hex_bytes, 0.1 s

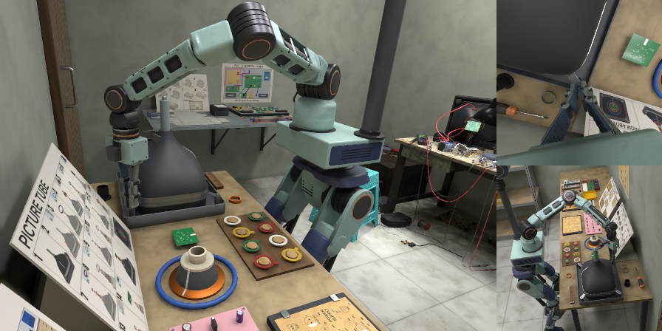R -299 409 789, 1 100 0, 84 0 -54, 8. Base. Camera 480, 2 34 94, 100 -6 0

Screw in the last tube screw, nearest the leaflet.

8037FC8007FF802568E47800800800
